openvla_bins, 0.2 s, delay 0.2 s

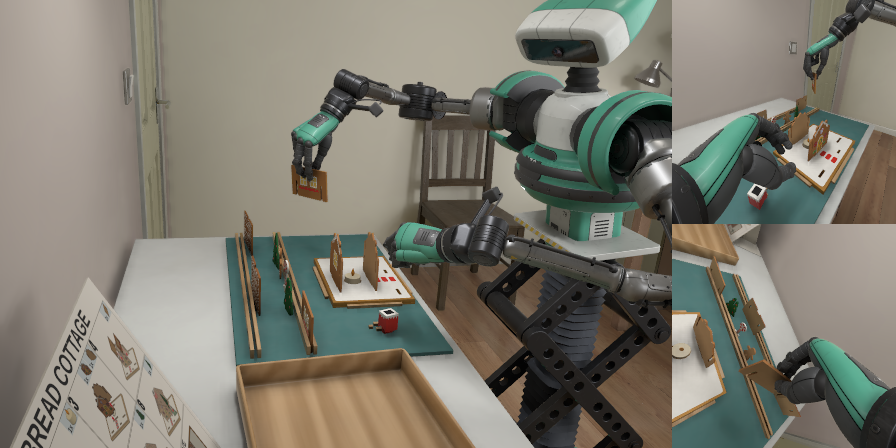R -59 -116 1385, -16 89 44, -70 21 -68, 0, tips 15 40 124, 24 54 126, 6 55 125, -10 43 56, -22 41 51. L 139 61 1152, -7 46 89, 90 41 -14, 19, tips 15 -30 124, 23 -64 126, 7 -64 125, -10 -40 66, -22 -39 60. Base. Camera 1387, 5 -95 -32

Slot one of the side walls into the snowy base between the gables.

142 131 109 130 100 119 0 128 128 128 128 128 128 128 128 128 128 128 128 128 128 128 128 128 128 128 128 128 50 128 128 128 128 128 128 128 128 128 128 128 128 128 128 128 128 128 128
